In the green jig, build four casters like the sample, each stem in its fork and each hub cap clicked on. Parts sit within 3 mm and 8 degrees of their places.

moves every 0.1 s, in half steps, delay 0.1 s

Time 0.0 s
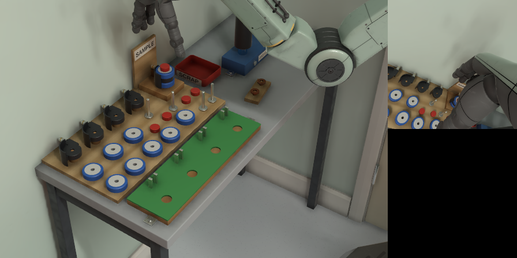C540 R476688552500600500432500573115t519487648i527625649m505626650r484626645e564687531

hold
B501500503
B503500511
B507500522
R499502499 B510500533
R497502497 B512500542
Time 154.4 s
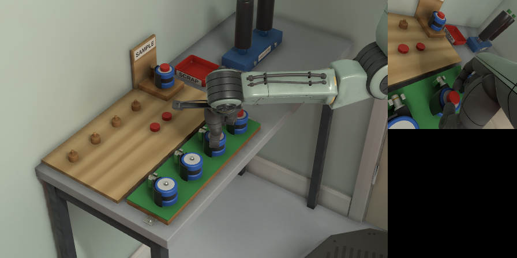C540 R508750543500600500509500600021t523527629i523583630m508553581r487550571e594694529

R499484472m500500507r500499507
R497494468m500500505r500500505
R499504469t500501500
R499512480m500500502r500500502
R500518494
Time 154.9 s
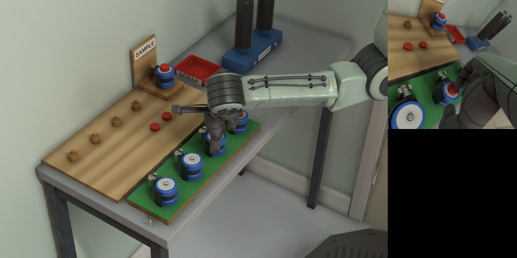C540 R508749535500600501509499600020t522528629i523584630m508552589r487548579e592693527

R503524503
R507530504i500501502
R506536503i499502504
R506540500i499503506
R507540498i498504508
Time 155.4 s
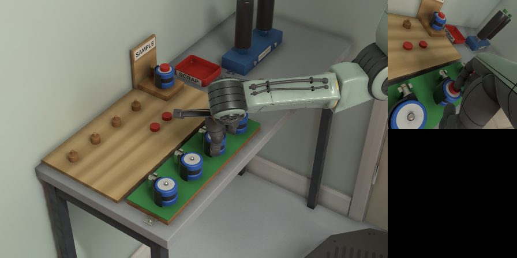C540 R508751537498600503509497600019t522529629i524581625m508552589r487548580e593693527

Ri498505509
Ri498506510
hold
R506536497i497508511
R504514498i497508511
R504494501
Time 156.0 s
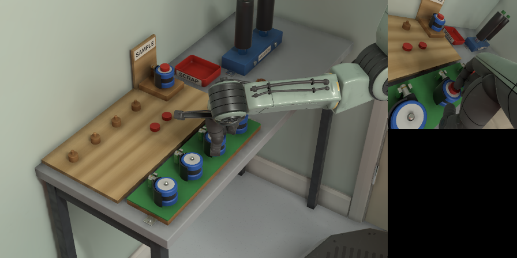C540 R508750536498600504509496600019t522529629i523581628m508552589r487548580e593693527

R493486516493498496500i498508508
R479484535494498497500i498508505
R460488558496496499500i499505502
R443494573i501498496
R436500577500496500500i502495494
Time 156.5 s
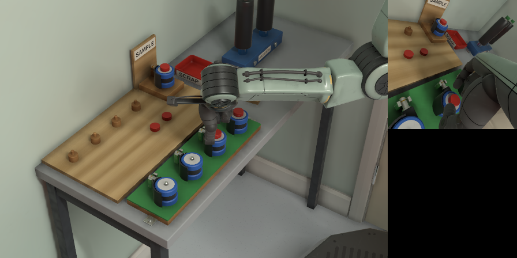C540 R502746545500600500506500600023t522529629i521590637m508552589r487548580e587692529

R433504580500494500500i501495495
R435508582501494501500
R439510580501494501500i500499499
R446512570501494501500
R454512558
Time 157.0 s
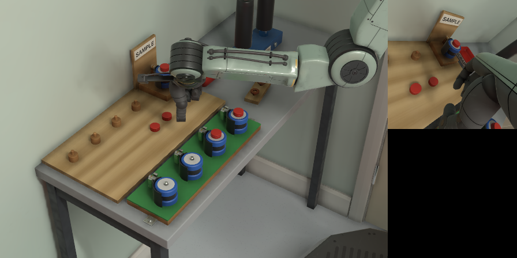C540 R484748567501600499501501600020t522529629i522584631m508552589r487548580e573687534

R467512541
R480512525
R491508513501498501500
hold
hold
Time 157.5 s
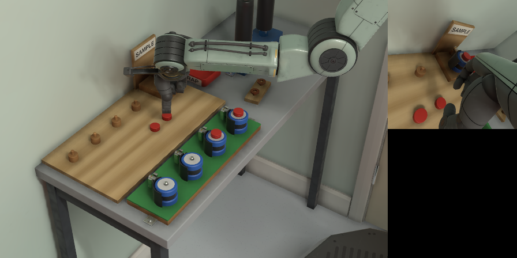C540 R478751576501600500500500600020t522529629i523584631m508552589r487548580e567685537

hold
R500526500
R500550500
R500554500
R499548499
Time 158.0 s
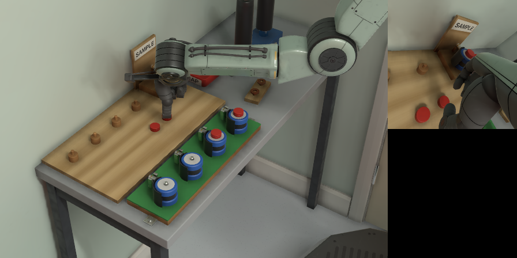C540 R478758576501600500500500600020t522529629i523584631m508552589r487548580e566684537

R500534500
R500520500t500501500i500498500
R500508500t500504500i501495500
R500504500t500504500
Rt500504500i501495500
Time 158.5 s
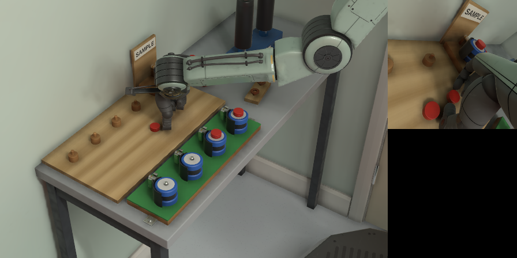C540 R478765576500600500500500600016t522531629i523581630m508552589r487548580e564683537

Ri500495500
Rt500502500
Rt500502500i500496501
R500500497t500500499i500499500
R504484487t501503498i501496498m500500497r500500497
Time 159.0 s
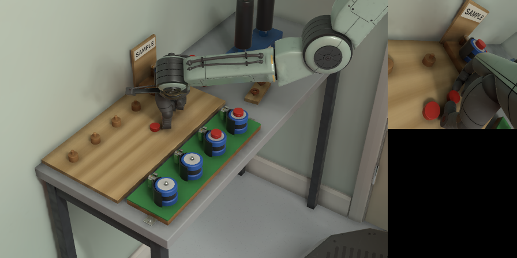C540 R478765576500600500500500600011t522534629i523576631m508552589r487548580e564683537

R508468474t501507496i502493496m500500496r500500496
R515460451500498500500
R524462427500496500500t500508498i501492497m500500496r500500497
R528466414500496500500m500500496r500500497
R529470410500496500500m500500496r500500497
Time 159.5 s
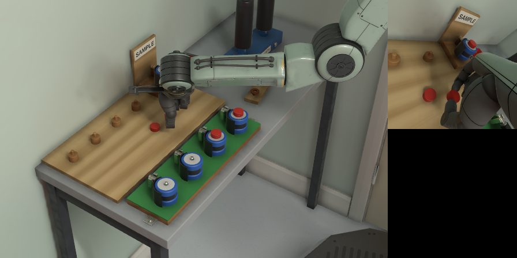C540 R482756562499600500498500600009t522536628i524575630m508552584r487549575e573688531

R529472407499496499500i501492497m500500496r500501497
R529474407499494499500m500500496r500501497
R528476408
R529480410499496499500m500501497r500501497
R524484418499496499500
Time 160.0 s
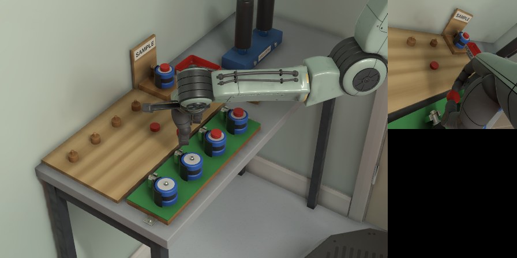C540 R490748537499600501494499600009t522536629i524575630m508552578r487550570e581690525

R520488431499496499500
R515496451m500501499r500502498
R510502469
R505504483
hold
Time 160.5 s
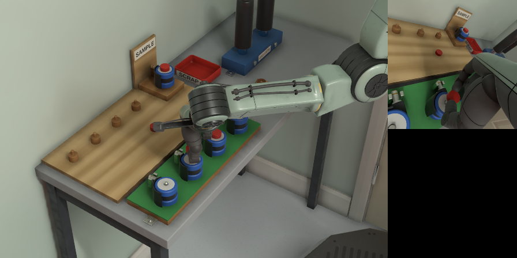C540 R494746522499600500491500600010t522536629i524575630m508554576r487552567e582690521

hold
hold
R500506503
R499514504
R500516503
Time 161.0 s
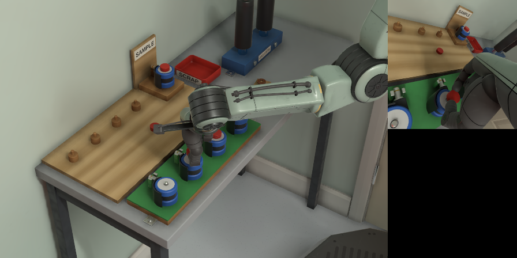C540 R494748522500600500491500600010t522536629i524575630m508554576r487552567e582690522

R500512500
R500512500
R500512500
R500508500
hold
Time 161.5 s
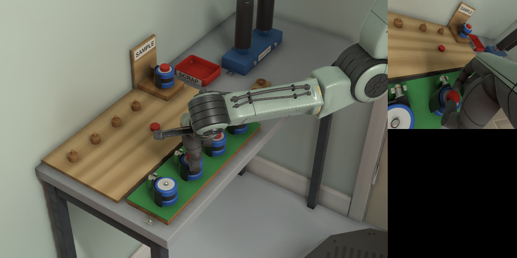C540 R494751523500600500491500600010t522536629i524575630m508554576r487552567e582690522

hold
R500502500t501506498i501494498
Rt500502499i500498499
Rt500499500i500501500
hold
Rt500499500
R500498500t500499500i500501500
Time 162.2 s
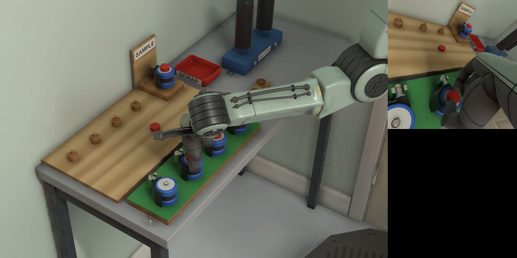C540 R494752522500600500491500600012t522534629i524576630m508554576r487552567e582690521

R500490500t500496500i500503500
R501482499t500492501i499508500m500499504r500498504
R502480486t500494500m500500507r500497507
R502486472t500498500i499504500m500500507r500497508
R502494466m500500507r500499507
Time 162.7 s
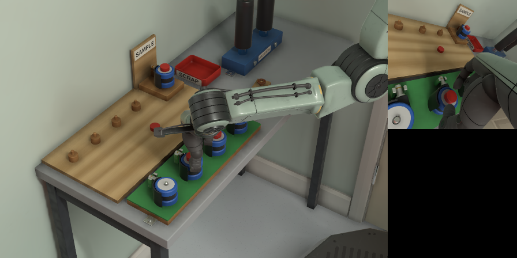C540 R495748519500600500491500600022t522527629i523584630m508554582r487549574e582690520

R502502469m500499506r500499505
R501510482m500499505r500500504
R503518497
R504524504
R507532504m500500501
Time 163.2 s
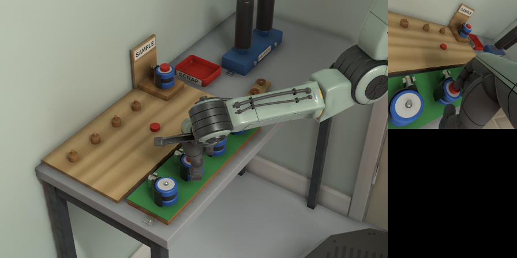C540 R495750515499600500491499600020t522528629i523582627m508553589r487549579e581689519

R507536504i499502504
R509540503i499503506
R507540501i498505507
Ri498506509
Ri498507509
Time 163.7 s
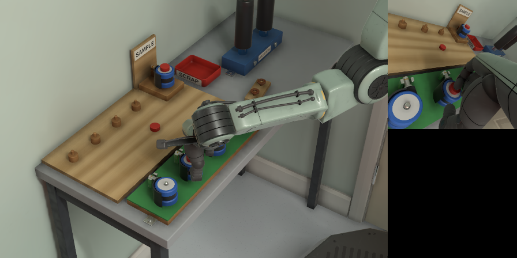C540 R495750516497600503492497600019t522528629i524580625m508553590r487549580e581689519

Ri497508510
R507534498i497509511
R507512498i497510511
R504490504i497510510
R495484526i498510508
R482484549496500496500i498509504
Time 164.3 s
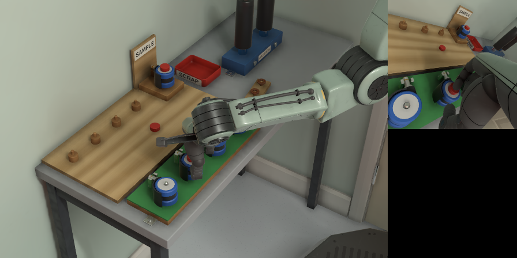C540 R495748516499600501491498600021t522528629i522585634m508553590r487549580e582690520

R466488572i499504501
R452494589i501496496
R450502595i502493494
R450506598
R451508597i501497497
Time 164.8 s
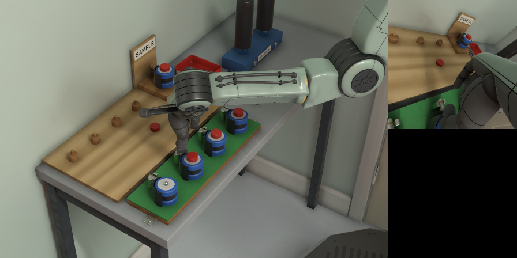C540 R484746539501600499491501600022t522528629i522586632m508553590r487549580e574688526

R452510595
R456512585
R462512574
R474514552
R484514532
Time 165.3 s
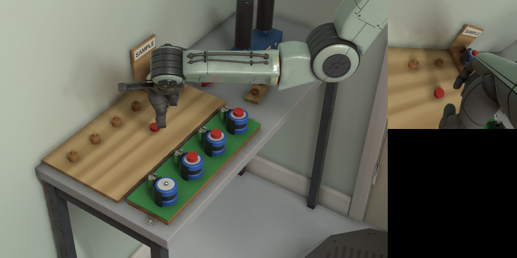C540 R472749562501600499491501600021t522528629i523584630m508553590r487549580e564683533

R492508514
hold
hold
hold
R500524500
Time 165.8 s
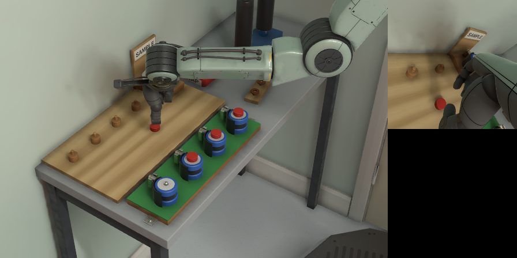C540 R471751565500600500491500600021t522528629i523584630m508553590r487549580e563683533

R499550501
R499556501
R499548499
R500534500
R500520500t500501500i500499500
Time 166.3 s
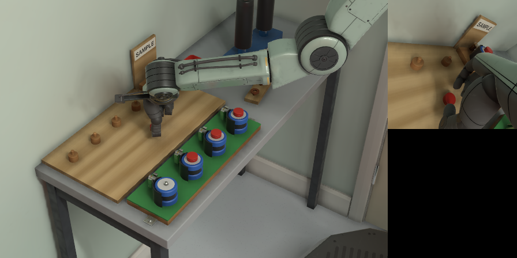C540 R471763565500600500491500600021t522528629i523584630m508553590r487549580e560681533

R500508500t500504500i500495500
R500504500
Rt500504500i500495501
Ri500496501
Rt500502500i500496501
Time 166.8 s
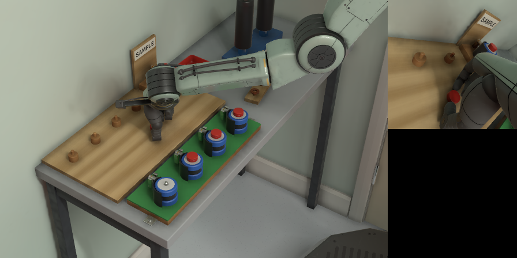C540 R470765565500600500491500600014t522533629i523579630m508553590r487549580e559681533

Rt500502500i501495500
R501500496t500503500i501495500
R504484484t500501499i500499499
R506466467t501504498i501496498m500500497r500500497
R511460439t501507496i501493496m500499496
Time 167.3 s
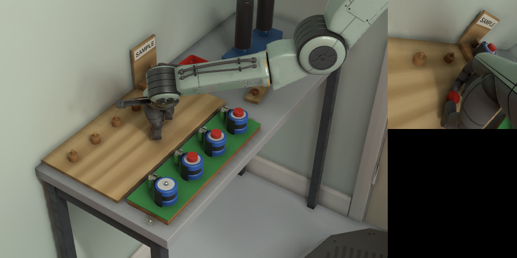C540 R471762562500600500491500600011t522534629i524575631m508553590r487549579e562682532

R514462412t501507497r500500496
R515466399t500508497i501491497m500500496r500500497
R515470396m500500496r500500497
R515472396m500500496r500500497
R516474395t501508497m500500496r500501497
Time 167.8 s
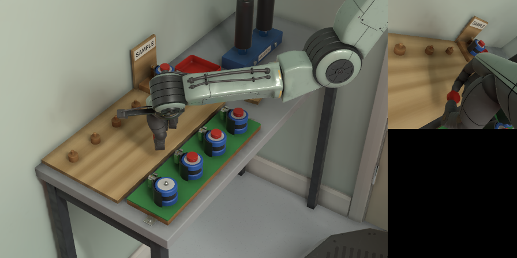C540 R475752537499600500491500600009t522536628i524575631m508552583r487549574e566684522

R516476392
R516478395i502491496m500500496r500501497
R514484403
R511490418m500501497r500501497
R508494439
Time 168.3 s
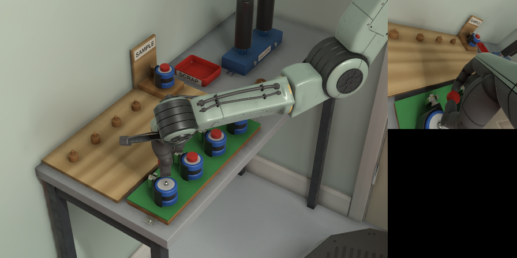C540 R479747509500600500491499600009t522536629i524575631m508552577r487550570e565681511

R507500460
R504502481
hold
hold
hold
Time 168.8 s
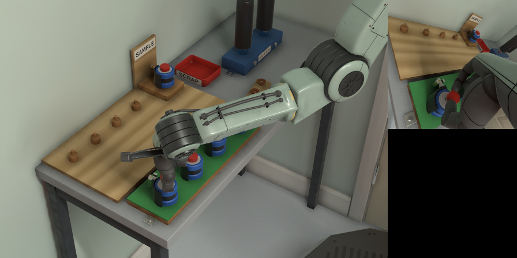C540 R480746502500600500491500600009t522536629i524575631m508553576r487551568e564680509

R499508501
R497516503
R499514501
R500510500
R501512501
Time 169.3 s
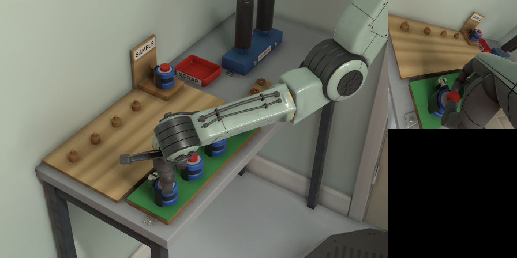C540 R480749502500600500491500600009t522536629i524575631m508553576r487551568e563680509

R501514501
hold
R500502500
R500502500
hold
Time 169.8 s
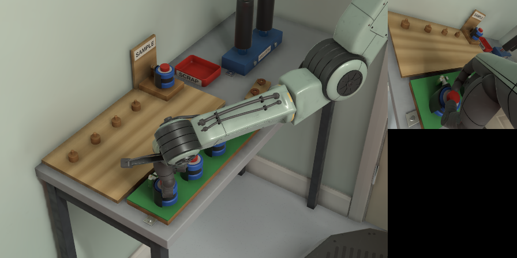C540 R480751502500600500491500600009t522536629i524575631m508553576r487551568e563680509

Rt501506498i501493497m500501500r500501499
R500502500t500502499i500498499m500501500r500501500
R500504500t500499500i500501500m500499500r500499500
Rm500499500r500499501
Rt500498500i500501500
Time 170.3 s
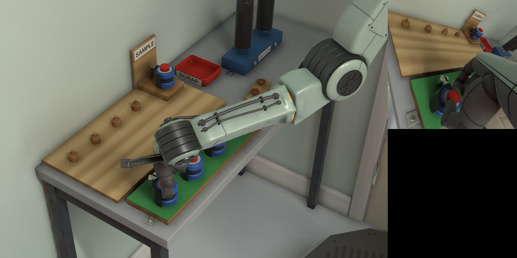C540 R480751502500600500491500600011t522535629i524576631m508553576r487551568e563680509

R500500500i500501500
R500498500t500496500i500503500
R500490500t500493501i499508500m500500504r500499503
R500482497t500494500m500500507r500499506
R502480486t500498500m500500507r500499507
